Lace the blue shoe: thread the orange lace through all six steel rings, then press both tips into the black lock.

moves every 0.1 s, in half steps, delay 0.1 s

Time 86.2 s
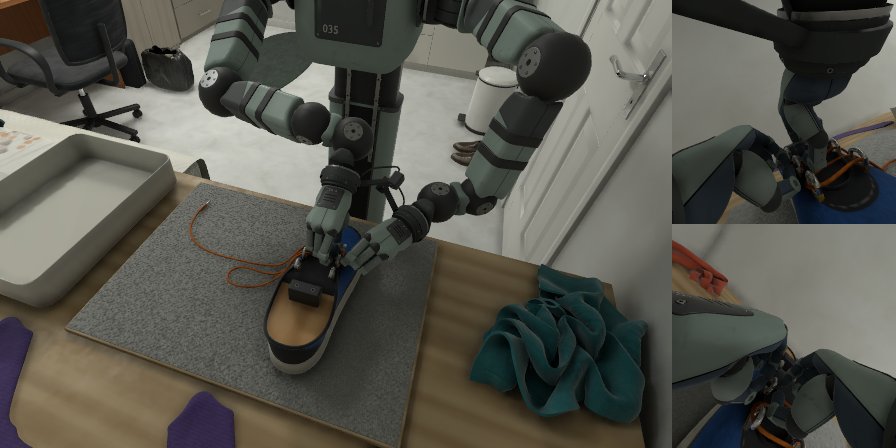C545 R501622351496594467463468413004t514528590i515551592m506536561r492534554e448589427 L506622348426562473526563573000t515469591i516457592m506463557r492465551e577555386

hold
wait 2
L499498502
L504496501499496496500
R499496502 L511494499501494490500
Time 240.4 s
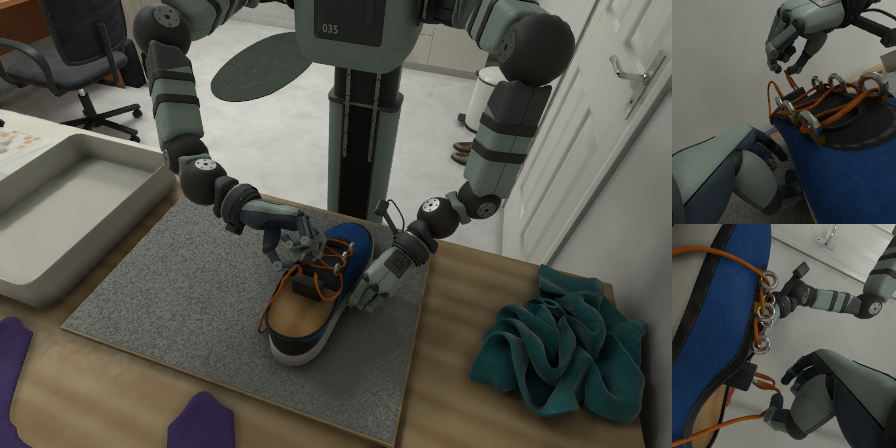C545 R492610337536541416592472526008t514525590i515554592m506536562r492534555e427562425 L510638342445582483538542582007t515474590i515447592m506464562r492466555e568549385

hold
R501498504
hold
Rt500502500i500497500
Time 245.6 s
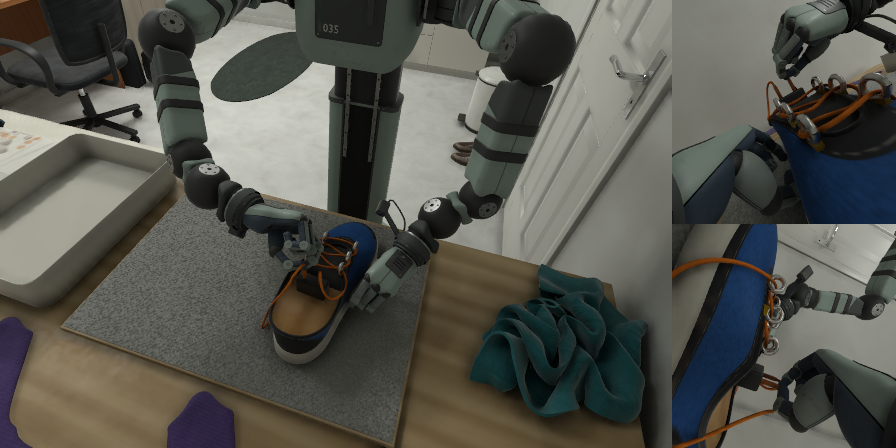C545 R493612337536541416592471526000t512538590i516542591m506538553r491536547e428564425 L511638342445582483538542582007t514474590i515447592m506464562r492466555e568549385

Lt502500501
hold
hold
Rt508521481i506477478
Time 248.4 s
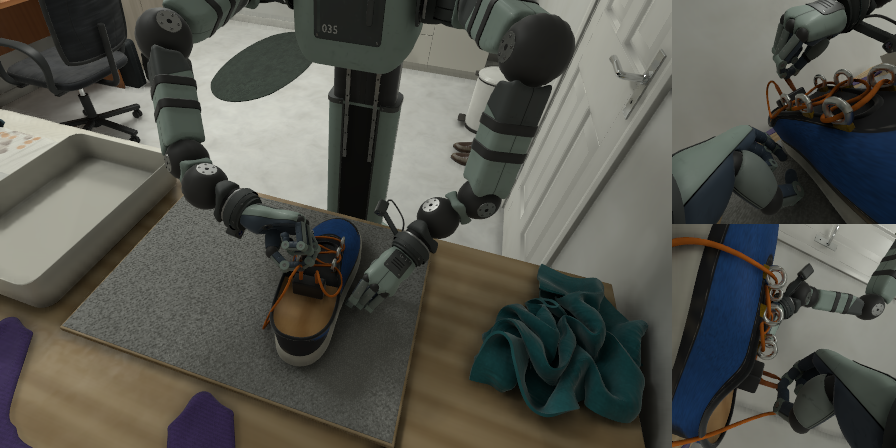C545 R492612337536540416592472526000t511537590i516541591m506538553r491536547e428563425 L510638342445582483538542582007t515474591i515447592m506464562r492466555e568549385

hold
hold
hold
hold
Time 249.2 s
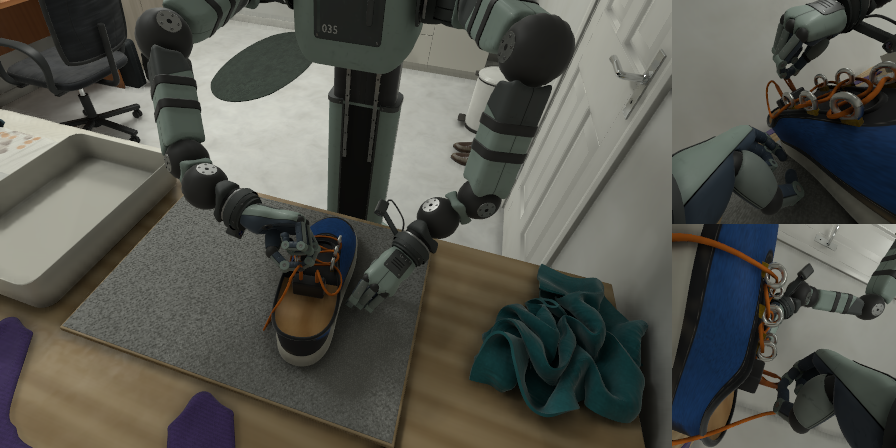C545 R492612337536540416592472526000t511537590i516541591m506538553r491536547e428563425 L510638342445582483538542582007t515474591i515447592m506464562r492466555e568549385

hold
hold
hold
hold
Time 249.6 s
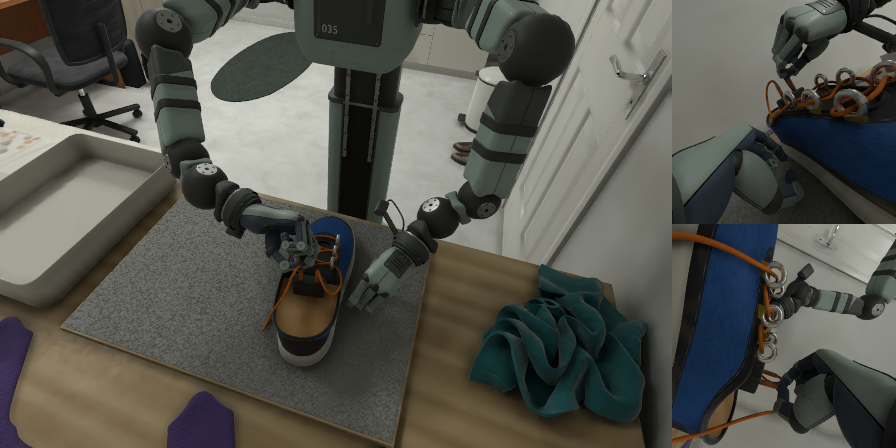C545 R492612337536540416592472526000t511537590i516541591m506538553r491536547e428563425 L510638342445582483538542582007t515474591i515447592m506464562r492466555e568549385

hold
hold
hold
hold
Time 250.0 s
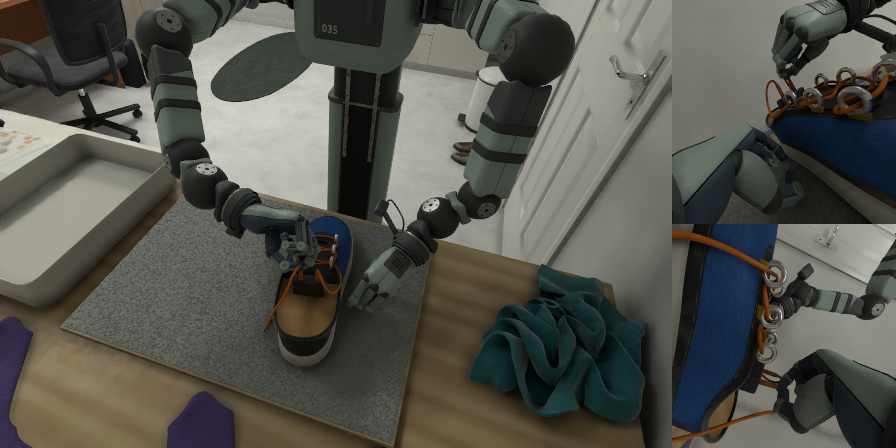C545 R492612337536540416592472526000t511537590i516541591m506538553r491536547e428563425 L510638342445582483538542582007t515474591i515447592m506464562r492466555e568549385

hold
hold
hold
hold
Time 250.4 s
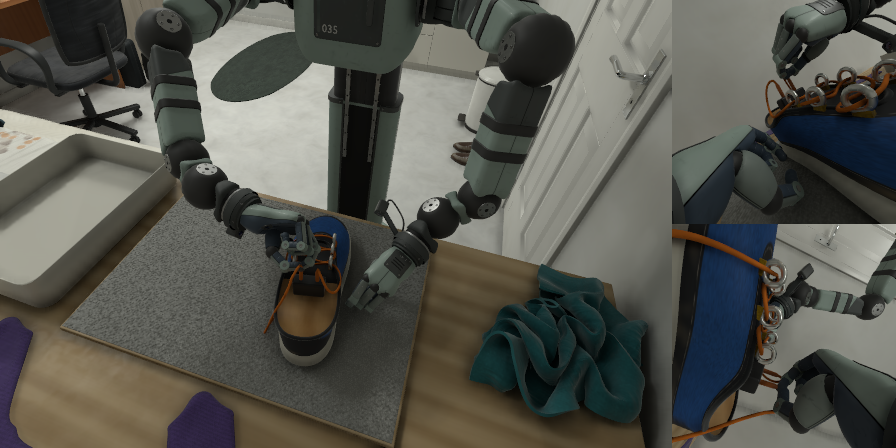C545 R492612337536540416592472526000t511537590i516541591m506538553r491536547e428563425 L510638342445582483538542582007t515474591i515447592m506464562r492466555e568549385

hold
hold
hold
hold
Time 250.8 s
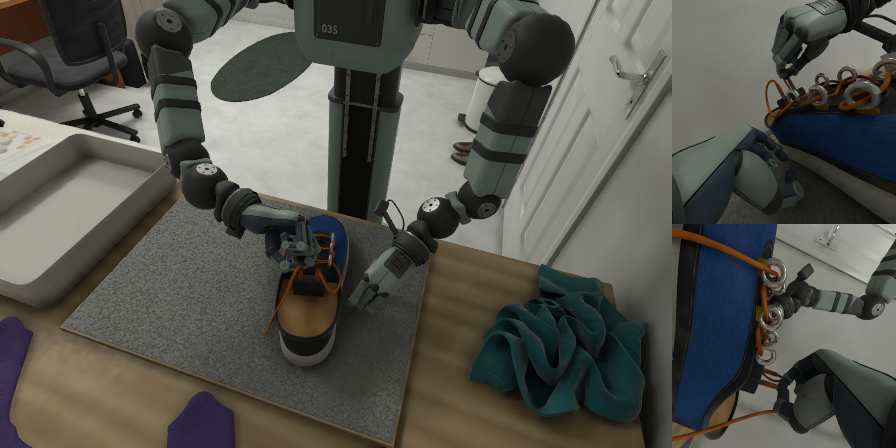C545 R492612337536540416592472526000t511537590i516541591m506538553r491536547e428563425 L510638342445582483538542582007t515474591i515447592m506464562r492466555e568549385

hold
hold
hold
hold
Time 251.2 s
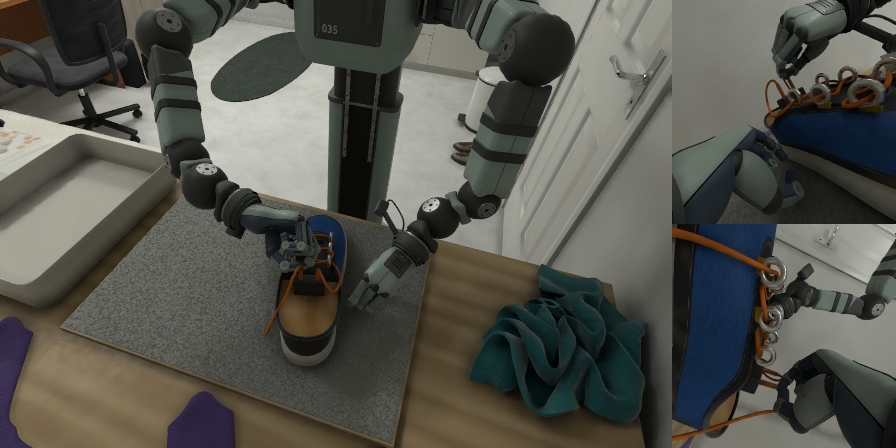C545 R492612337536540416592472526000t511537590i516541591m506538553r491536547e428563425 L510638342445582483538542582007t515474591i515447592m506464562r492466555e568549385

hold
hold
hold
hold
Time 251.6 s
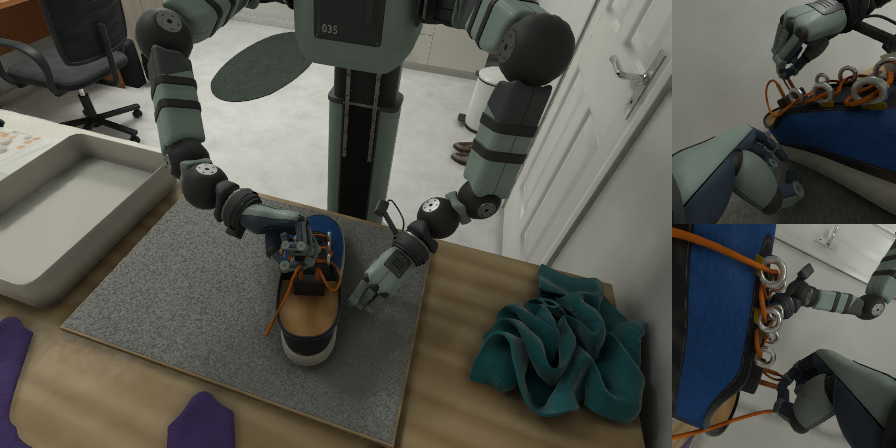C545 R492612337536540416592472526000t511537590i516541591m506538553r491536547e428563425 L510638342445582483538542582007t515474591i515447592m506464562r492466555e568549385

hold
hold
hold
hold
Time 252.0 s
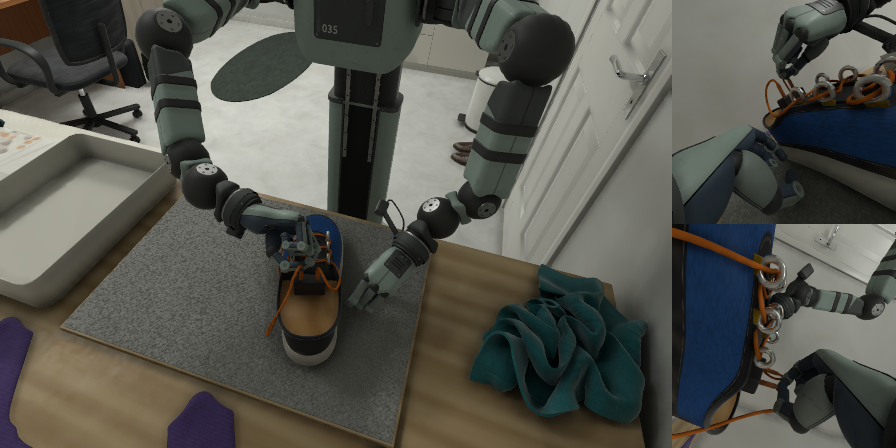C545 R492612337536540416592472526000t511537590i516541591m506538553r491536547e428563425 L510638342445582483538542582007t515474591i515447592m506464562r492466555e568549385

hold
hold
hold
hold
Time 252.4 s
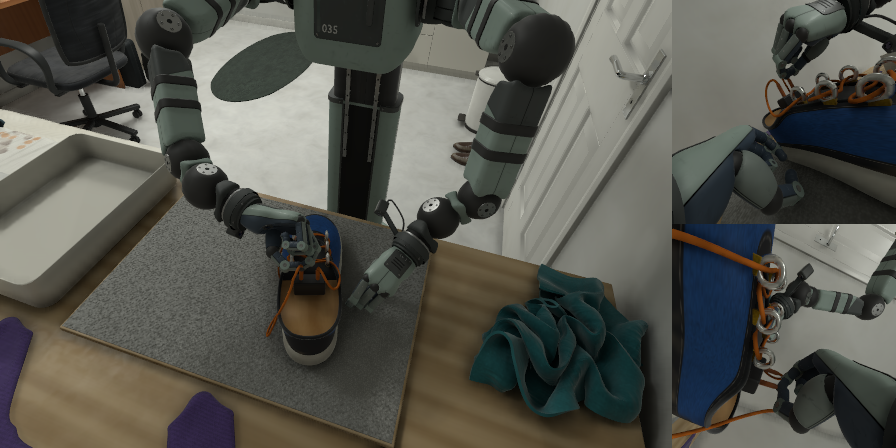C545 R492612337536540416592472526000t511537590i516541591m506538553r491536547e428563425 L510638342445582483538542582007t515474591i515447592m506464562r492466555e568549385

hold
hold
hold
hold
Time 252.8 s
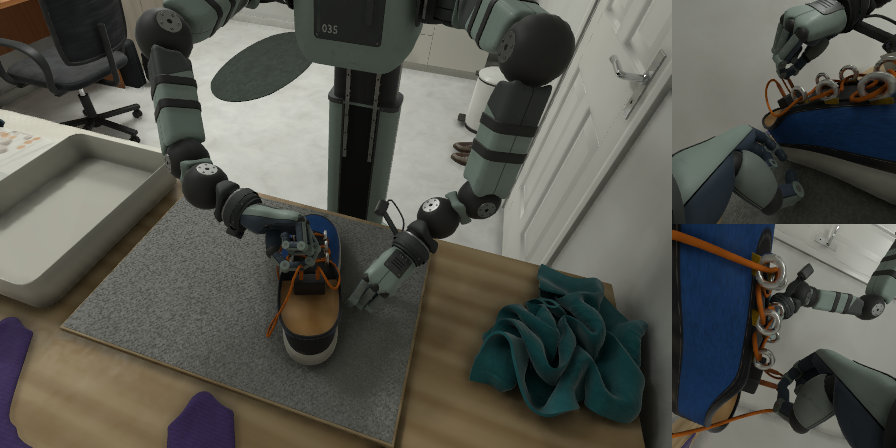C545 R492612337536540416592472526000t511537590i516541591m506538553r491536547e428563425 L510638342445582483538542582007t515474591i515447592m506464562r492466555e568549385

hold
hold
hold
hold
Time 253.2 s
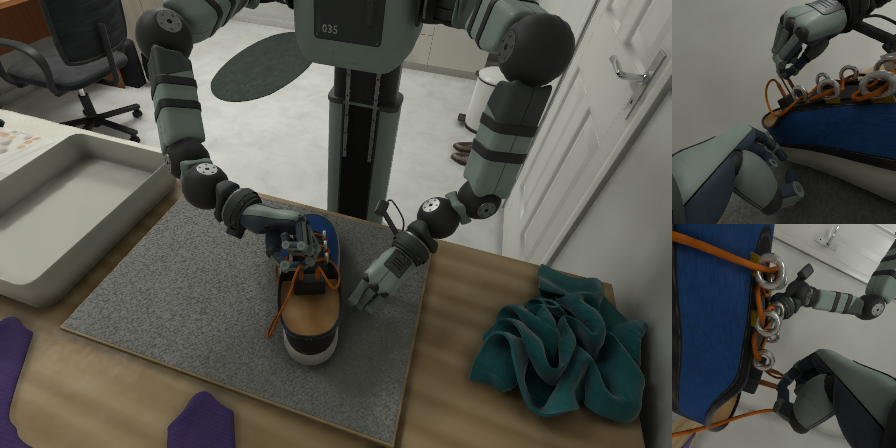C545 R492612337536540416592472526000t511537590i516541591m506538553r491536547e428563425 L510638342445582483538542582007t515474591i515447592m506464562r492466555e568549385

hold
hold
hold
hold
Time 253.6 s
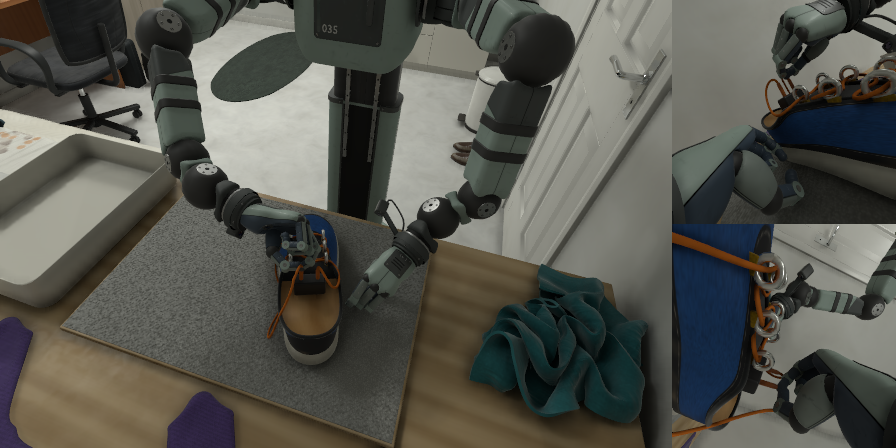C545 R492612337536540416592472526000t511537590i516541591m506538553r491536547e428563425 L510638342445582483538542582007t515474591i515447592m506464562r492466555e568549385

hold
hold
hold
hold
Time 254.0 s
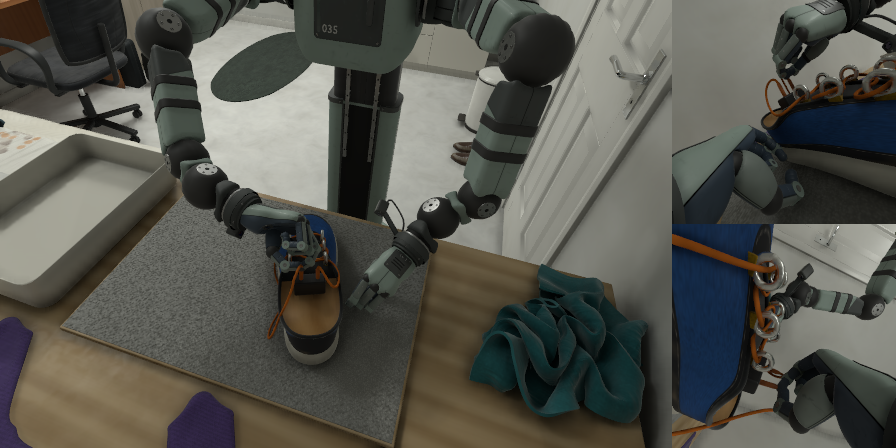C545 R492612337536540416592472526000t511537590i516541591m506538553r491536547e428563425 L510638342445582483538542582007t515474591i515447592m506464562r492466555e568549385

hold
hold
hold
hold
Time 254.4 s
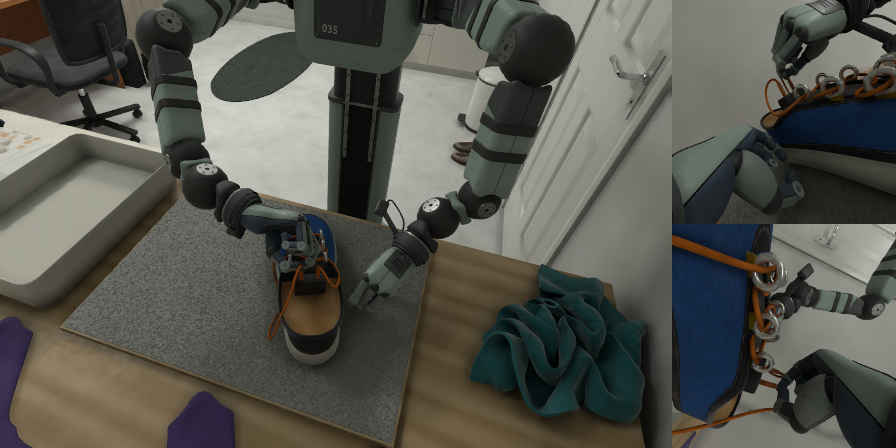C545 R492612337536540416592472526000t511537590i516541591m506538553r491536547e428563425 L510638342445582483538542582007t515474591i515447592m506464562r492466555e568549385

hold
hold
hold
hold
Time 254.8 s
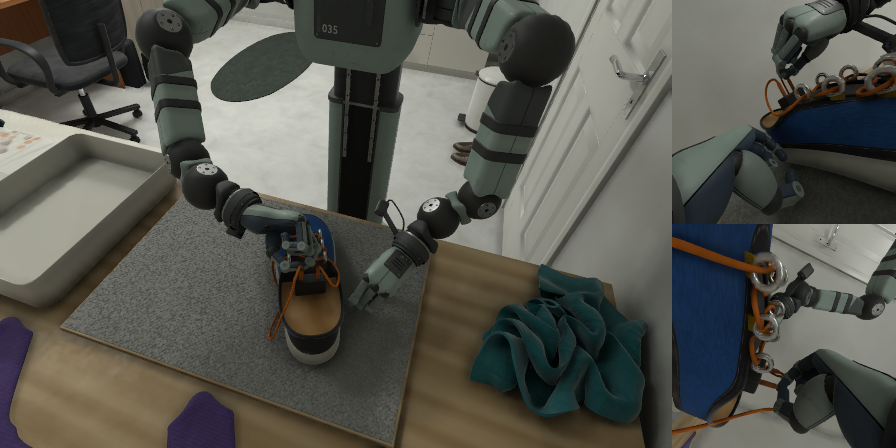C545 R492612337536540416592472526000t511537590i516541591m506538553r491536547e428563425 L510638342445582483538542582007t515474591i515447592m506464562r492466555e568549385

hold
hold
hold
hold
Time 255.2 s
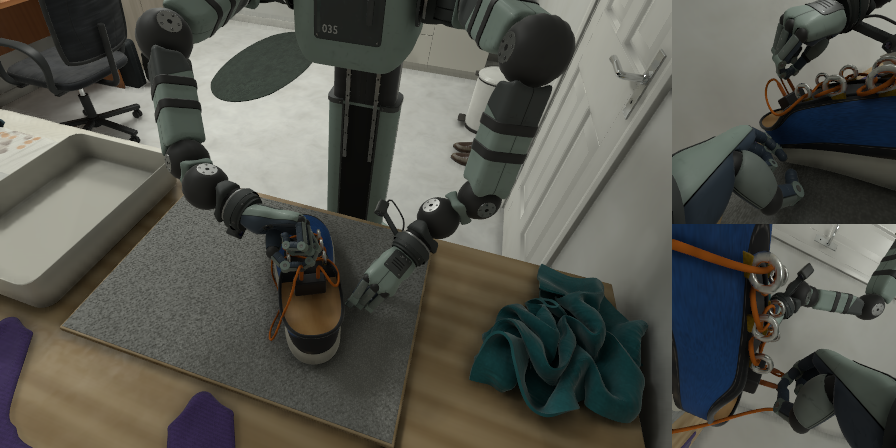C545 R492612336536540416592472526000t511537590i516541591m506538553r491536547e428563425 L510638342445582483538542582007t515474591i515447592m506464562r492466555e568549385

hold
hold
hold
hold
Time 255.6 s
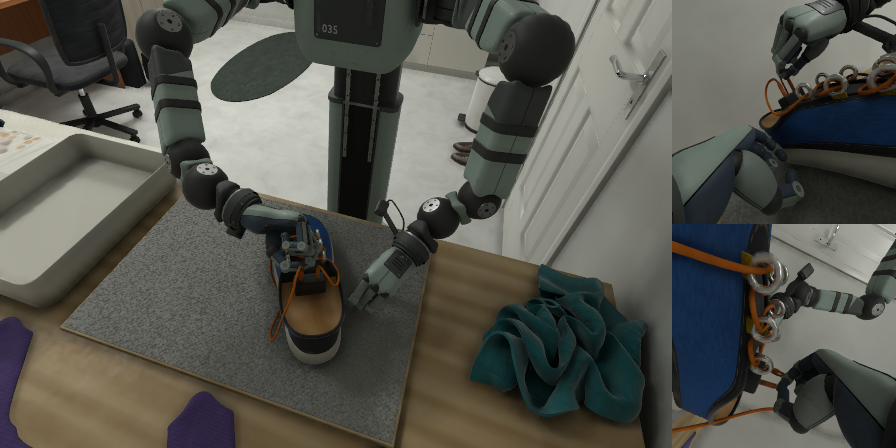C545 R492612336536540416592472526000t511537590i516541591m506538553r491536547e428563425 L510638342445582483538542582007t515474591i515447592m506464562r492466555e568549385

Ri507476474
hold
hold
hold
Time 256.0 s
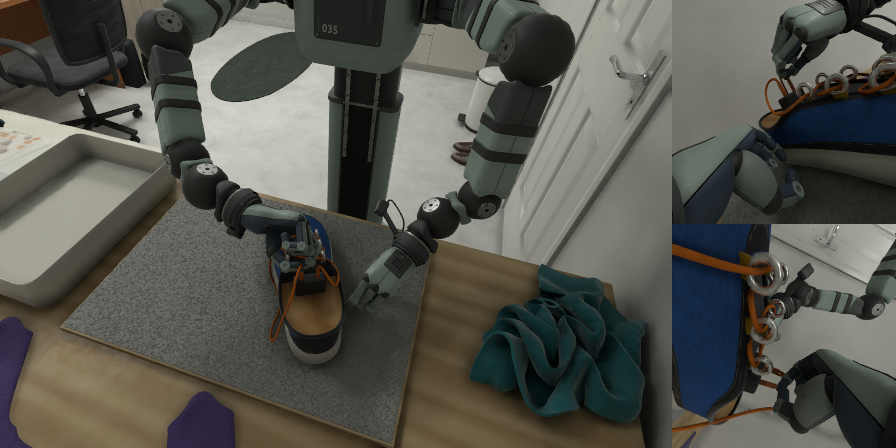C545 R492612336536540416592472526000t511537590i516541591m506538553r491536547e428563425 L510638342445582483538542582007t515474591i515447592m506464562r492466555e568549385

hold
hold
hold
hold
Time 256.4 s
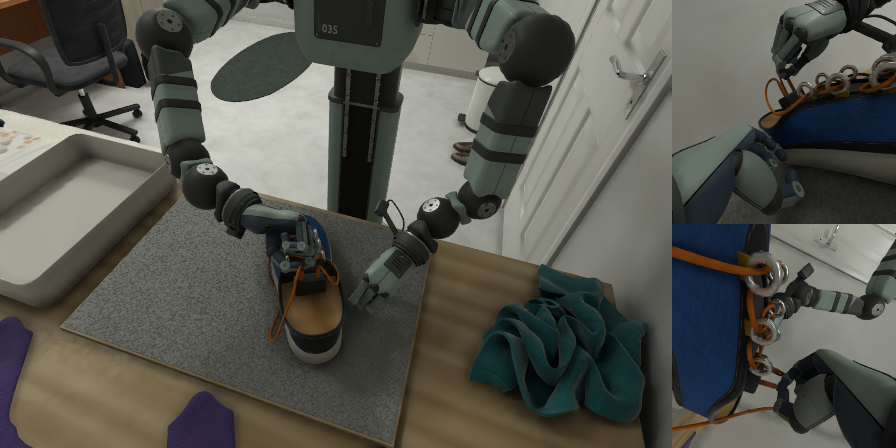C545 R492612336536540416592472526000t511537590i516541591m506538553r491536547e428563425 L510638342445582483538542582007t515474591i515447592m506464562r492466555e568549385

hold
hold
hold
Rt508521481i506478478m500500501
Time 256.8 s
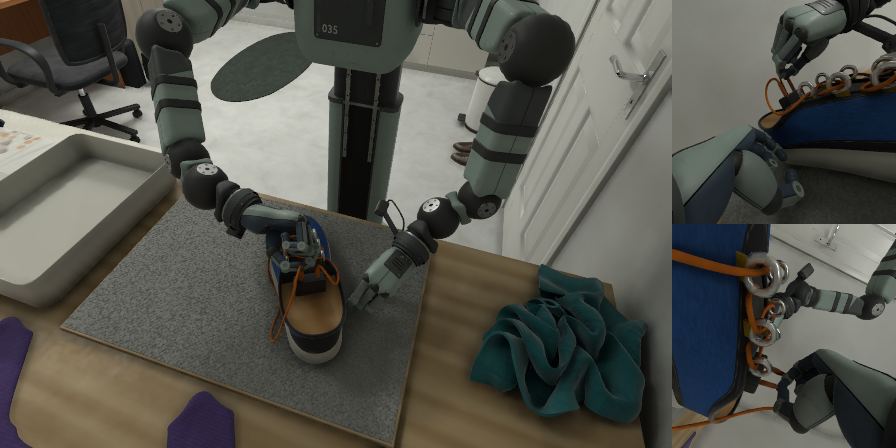C545 R492612336536540416592472526000t511537590i516541591m506538553r491536547e428563425 L510638342445582483538542582007t515474591i515447592m506464562r492466555e568549385

R504498507t506510492i503490490m500499504r500499503
Rt504494499i499507499m499499507r500499504
Rt503488501i498514500m499499505r500497506
Rt504486502i498516501r500498506
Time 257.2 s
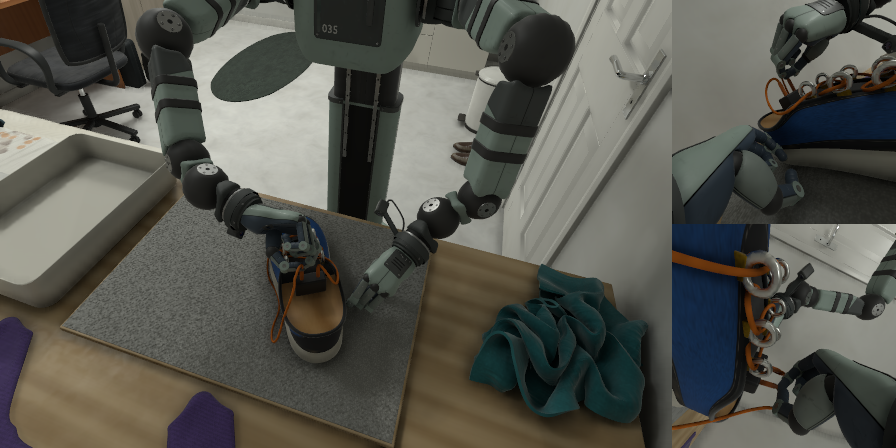C545 R492612336536540416592472526000t512535589i516542590m505536557r491535550e428563425 L511638342445582483538542582007t515474591i515447592m506464562r492466555e568549385

Rt501490501i498515501m500500502r500499504
R501494511t501496500i499511500
R500490515m500500502
R497486520t500501500m500500503r500500501 Li500499500
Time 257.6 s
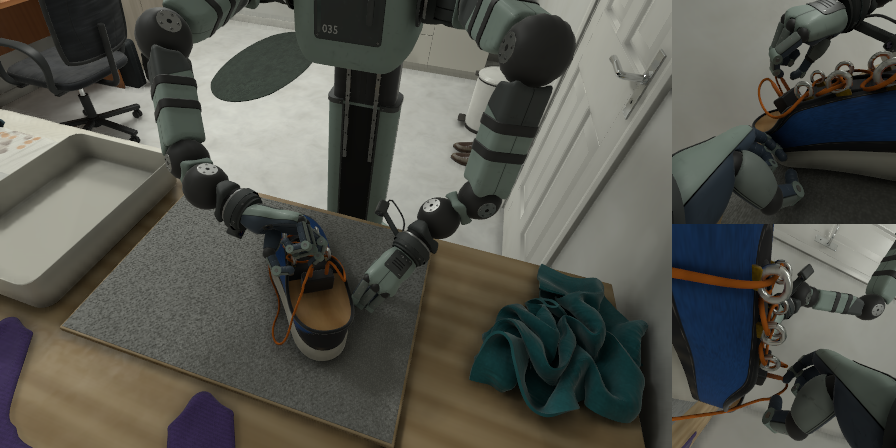C545 R492612337536540416592472526011t515523590i514557592m505536560r491533555e428563425 L511638342445582483538542582006t515474591i515447592m506464562r492466555e568549385

R496482524m500500502
R496474522i499501500
R497474520i499500500
R497482512i499499501
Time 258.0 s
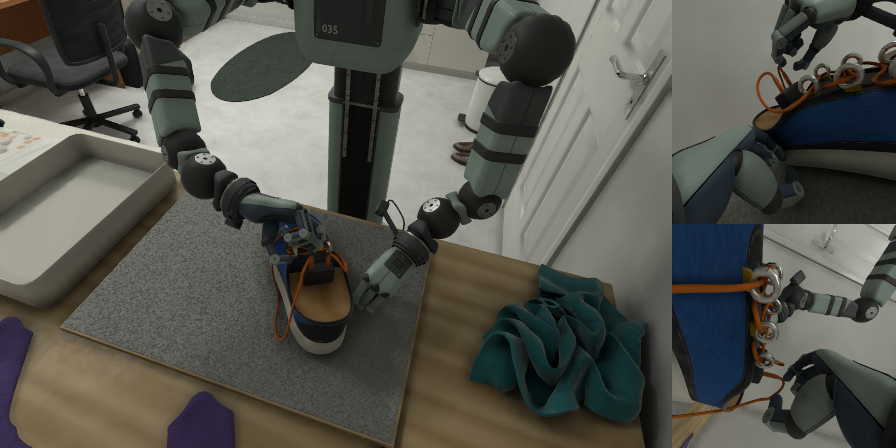C545 R491610340536541416592472526011t515524591i515559591m505536562r491533556e424560426 L511638342445582483538542582007t515474591i515447592m506464562r492466555e568549385

Ri501496500
hold
hold
Ri500498500
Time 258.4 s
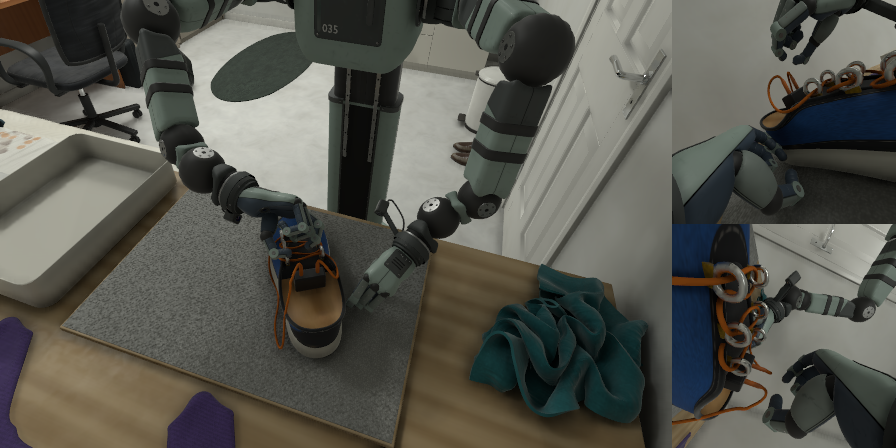C545 R491608341536540416592472526010t515524591i515556591m505536562r491533556e423558427 L511638342445582483538542582007t515474591i515446592m506464562r492466555e568549385

hold
hold
R493494504507504496500 L511486505
R484492506515508489500 L523474508
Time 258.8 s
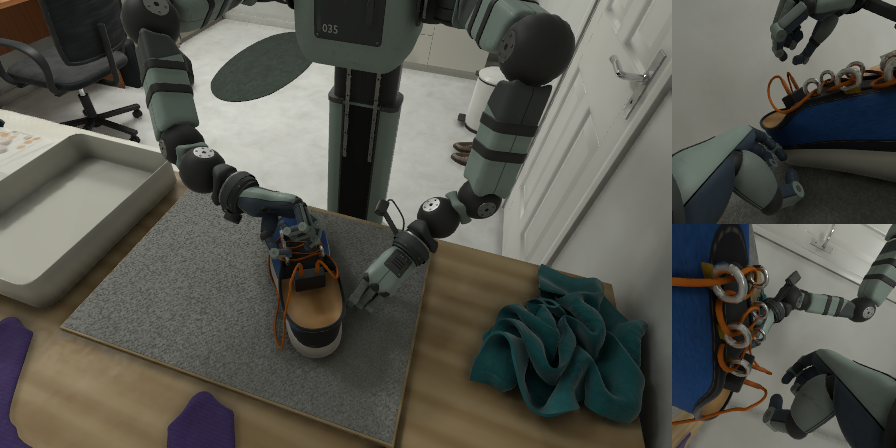C545 R491607341536541416592471526009t515524591i515555592m505536562r491533556e423558427 L511637342445582483538542582007t515474591i515446592m506464562r492466555e568549385

R479488511522512485500 L532462512
R474488512527516484500 L535452515
R472490513529518483500 L530444518
R473494516529518483500e474500520 L524440519
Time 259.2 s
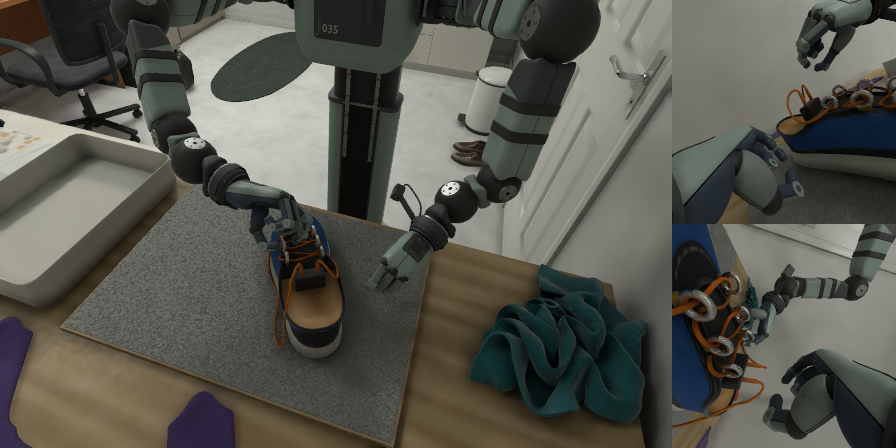C545 R486606343533550420591460513009t515524591i515555592m505536562r491533556e419556429 L517630344445582483538542582007t515474591i515446592m506463562r492466555e573542386

R474498520529516483500 L518440519
R473504524529516483500 L515440521
R475508526529516483500 L515440521
R476510527529516483500 L516442519
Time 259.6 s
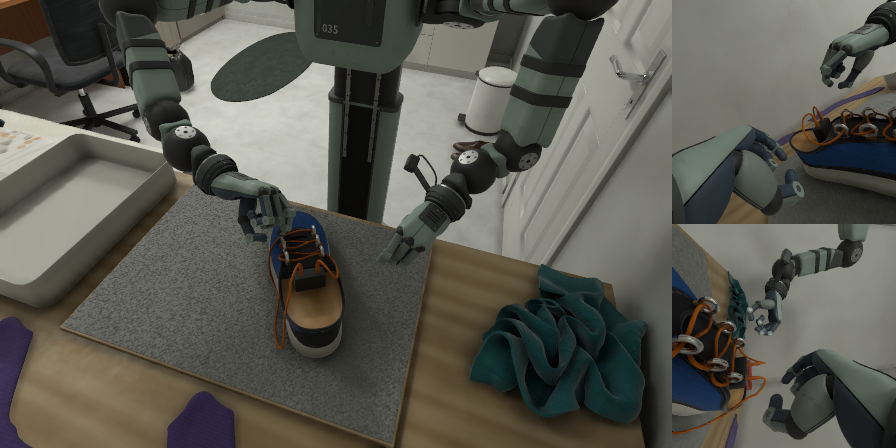C545 R480607347531565430584447488009t515524591i515555592m505536562r491533556e412554434 L521616348445582483538542582007t515474591i515446592m506463562r492466555e578529390

R476512529529516483500 L512456516
R476512529530518481500 L508472510
R475512526529518483500 L503486505
R475514526531516483500
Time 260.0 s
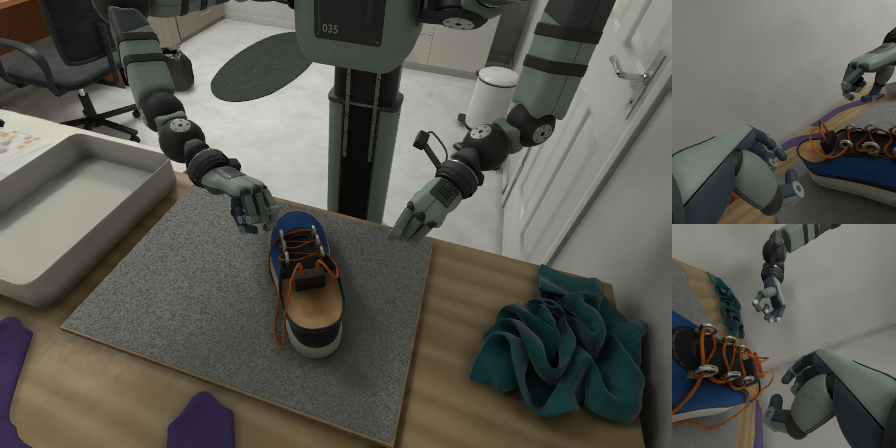C545 R475610353532575442574442465009t515524591i515555592m505536562r491533556e407554439 L524608351445582483538542582007t515474591i515446592m506463562r492466555e581520394

R476512527529516483500
R478512529529516483500
R476514529529516483500
R478518527529516483500
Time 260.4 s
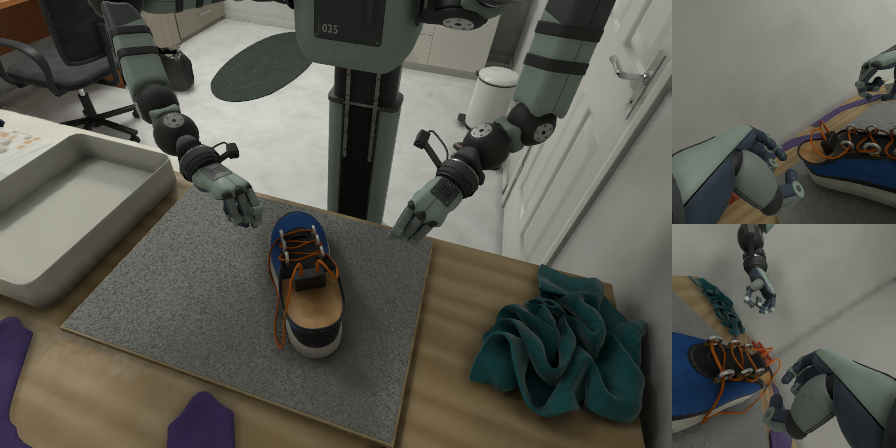C545 R470613358535582455563443446009t515524591i515555592m505536562r491533556e403553444 L524608351445582483538542582007t515474591i515446592m506463562r492466555e581520395

R483522527529518483500e487516519
R483528525529518483500e490514514
R488534524529516483500e496516507
R492538523529516483500
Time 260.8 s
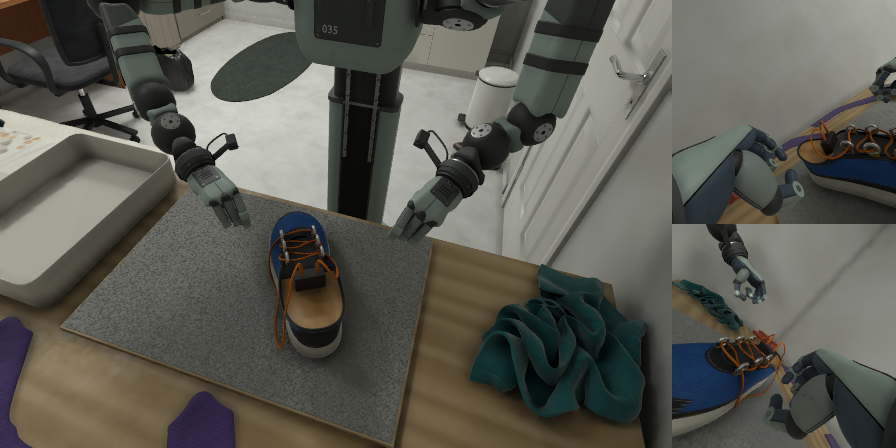C545 R465619365542586470546452425009t515524591i515555592m505536562r491533556e400555448 L524608351445582483538542582007t515474591i515446592m506463562r492466555e581520395

R496546522529516483500
R501554521531516483500
R505558520529516483500
R509558521527516484500
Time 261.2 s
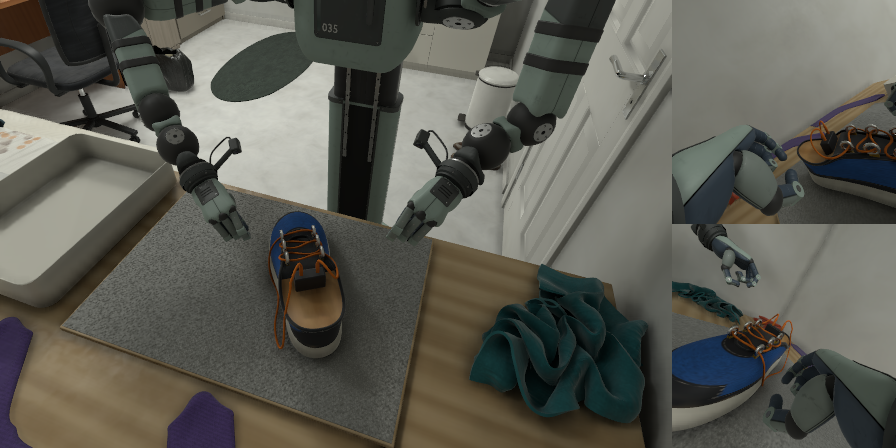C545 R465629369550585485530466411009t515524591i515555592m505536562r491533556e400559449 L524608351445582483538542582007t515474591i515446592m506463562r492466555e581520394

R516550519517510490500
R524536512507506496500
R529518508502510499500
R530504504500516500500
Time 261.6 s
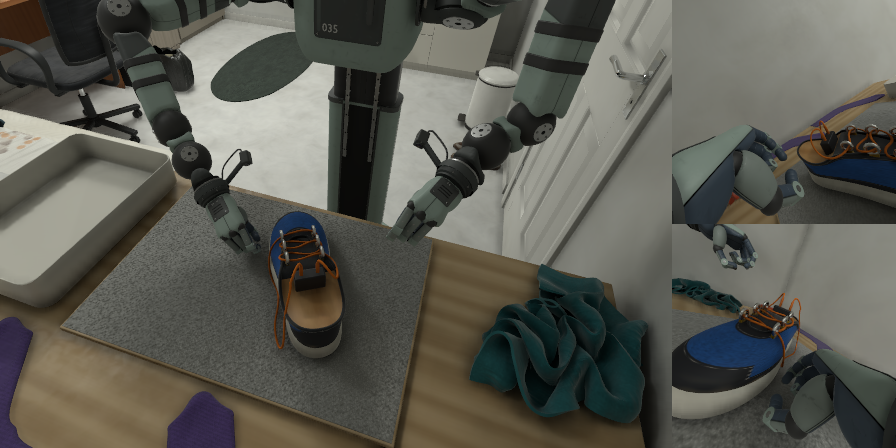C545 R469639373555583490521475406009t515524591i515555592m505536562r491533556e402565447 L524607351445582483538542582007t515474591i515446592m506463562r492466555e581520394

R530498504499522502500
R534498505499526502500
R538498506498526499500e513524491
R546498506499526498500e518530488
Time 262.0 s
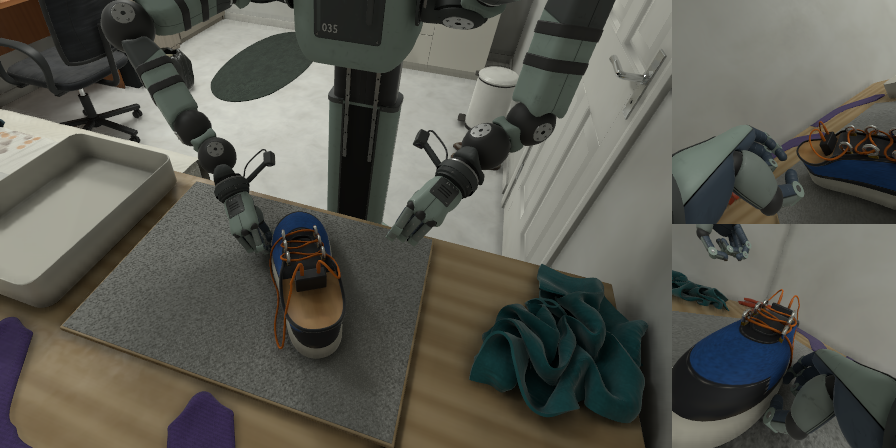C545 R475639373551584481505475403009t514524590i515554591m505536562r491533556e403567446 L523607351445582483538542582007t515474591i515446592m506463562r492466555e581520394

R547498504500528500500
R549498502500528500500i500501501
R548500504500526500500
R545498503500524500500t503500501
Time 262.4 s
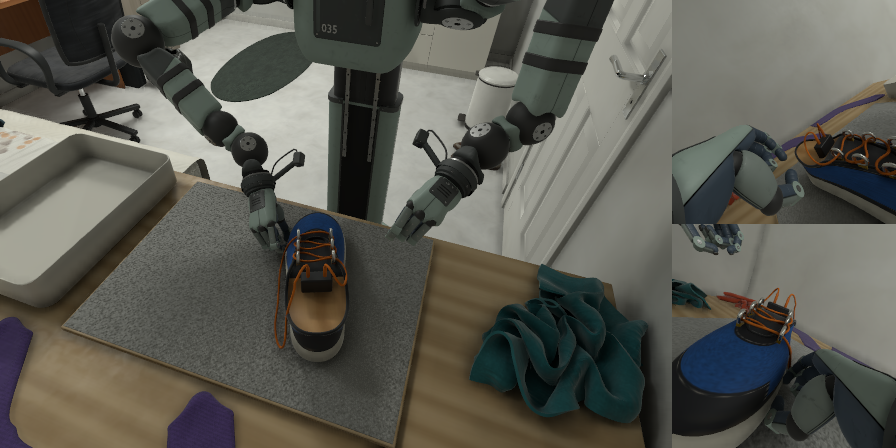C545 R483639373547583471484475404009t513524590i515555591m505536562r491533556e407573443 L523607351445582483538542582007t515474591i515446592m506463562r492466555e580520395

R536498503498520499500
R528498503498516499500t504500501
R509498504
R495496505500502500500t504499501
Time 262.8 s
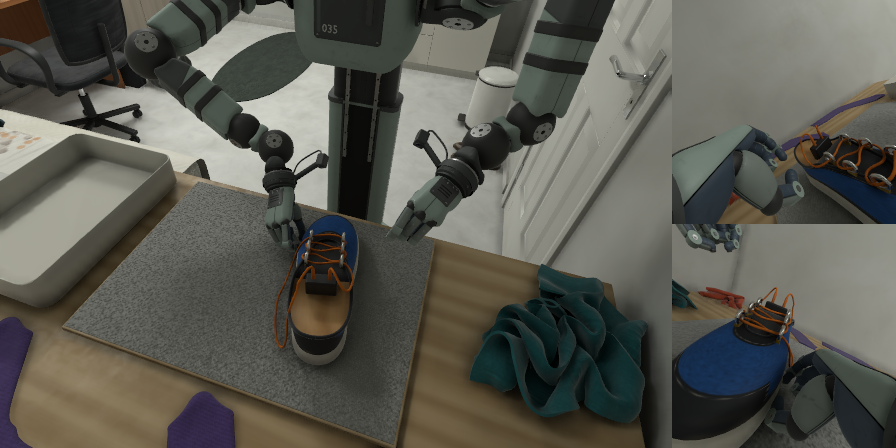C545 R488639374542583464471475408009t513525590i515555592m505536562r491533556e413577439 L524607351445582483538542582007t515474591i515446592m506463562r492466555e581520395

R491494504t503499501
Rt500499500
R497500503t499500500
Rt498500500
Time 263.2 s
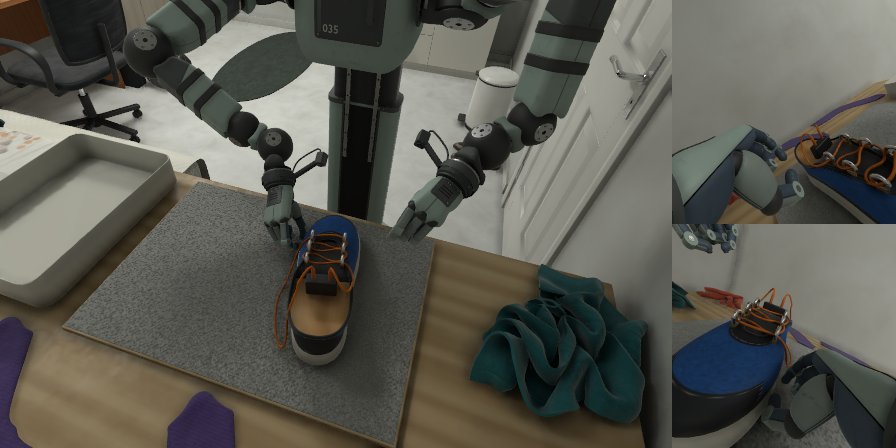C545 R487639374542583464471475408010t516524591i515555592m505536562r491533556e412576440 L524608351445582483538542582007t515474591i515446592m506463562r492466555e581520395

R499500502
hold
hold
R484488504
R467476506
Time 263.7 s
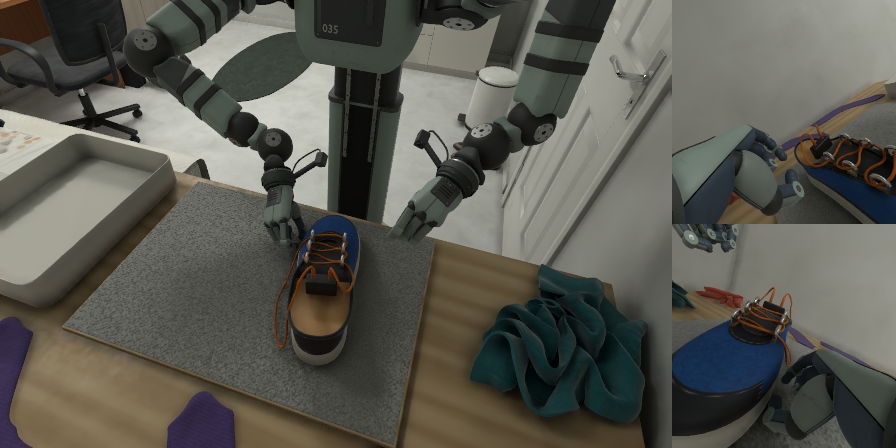C545 R487639374542584464471475408010t515524591i515555592m505536562r491533556e412576440 L524608351445582483538542582007t515474591i515446592m506463562r492466555e581520395

R459460508e463478530
R458446510
R464436511
R473432509
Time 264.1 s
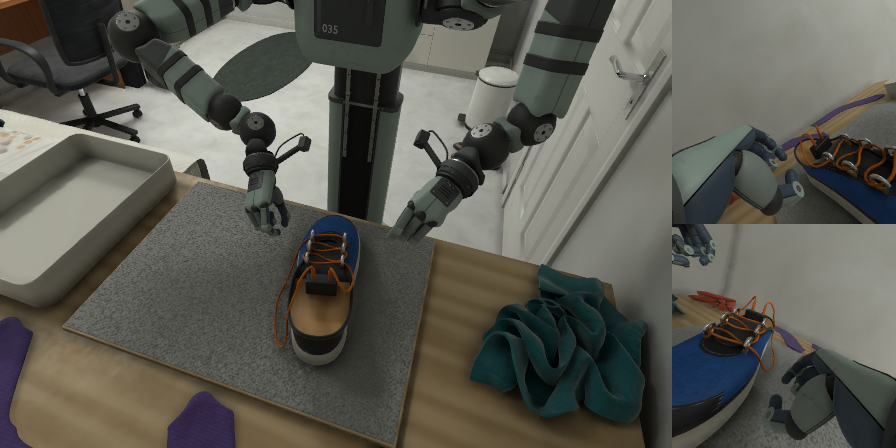C545 R478629375542583464471475408010t515524591i515555592m505536562r491533556e405571445 L524607351445582483538542582007t515474591i515446592m506463562r492466555e581520395

R477430509
R477430510
R477430510e480456520
R479432511e483460518
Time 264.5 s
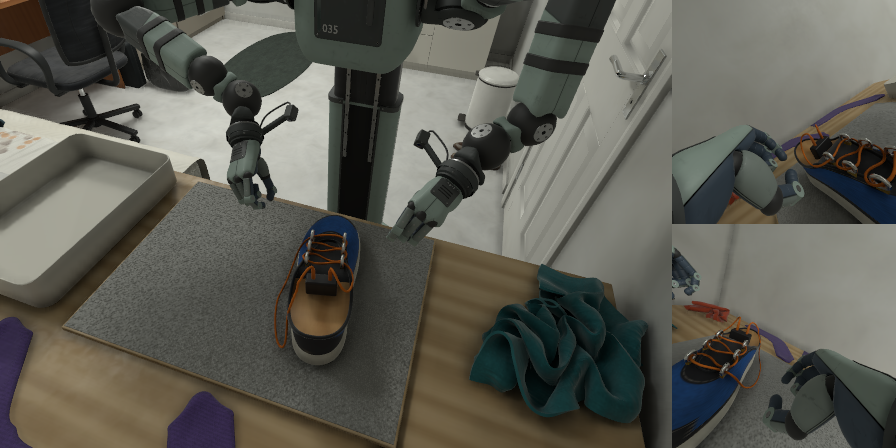C545 R473615377542583464471475408010t515524591i515555592m505536562r491533556e399561450 L524608351445582483538542582007t515474591i515446592m506463562r492466555e581520395

R483450508
R490470506
hold
R499496502
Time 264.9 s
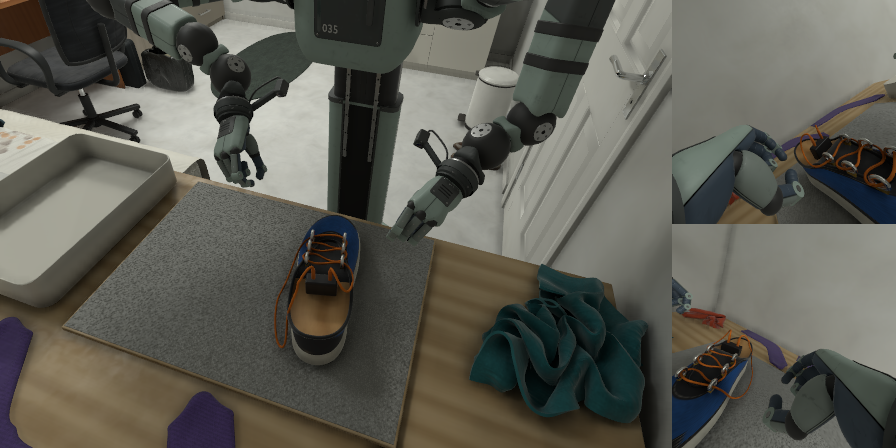C545 R470605378542583464471475408010t515524591i515555592m505536562r491533556e397554453 L524607351445582483538542582007t515474591i515446592m506463562r492466555e581520395

hold
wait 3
R504500501
hold
hold
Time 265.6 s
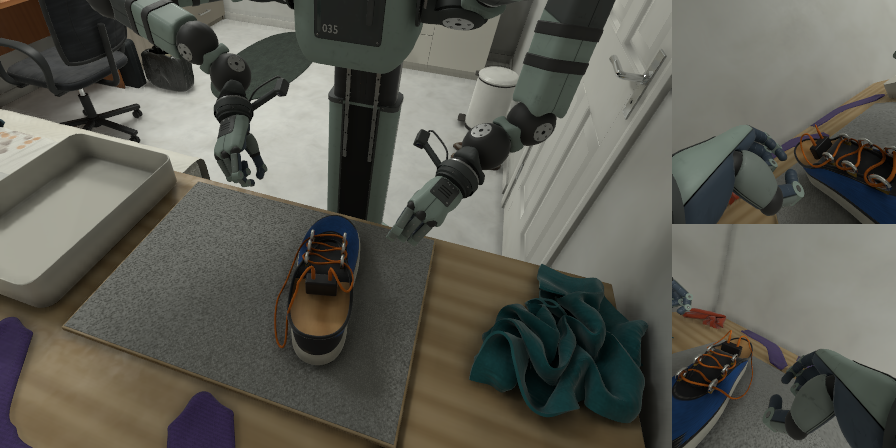C545 R470605378542583464471475408010t515524591i515555592m505536562r491533556e397554453 L524607351445582483538542582007t515474591i515446592m506463562r492466555e581520395

R499498502
hold
hold
hold
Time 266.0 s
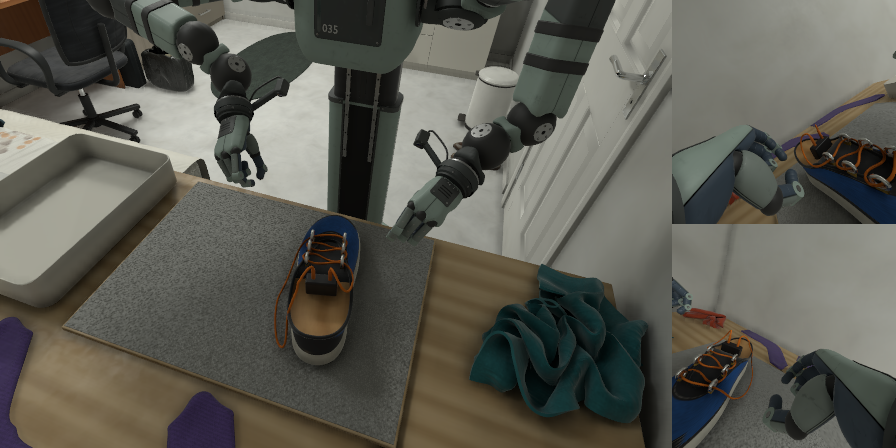C545 R470605378542584464471475408010t515524591i515555592m505536562r491533556e397554453 L524607351445582483538542582007t515474591i515446592m506463562r492466555e581520395

hold
hold
hold
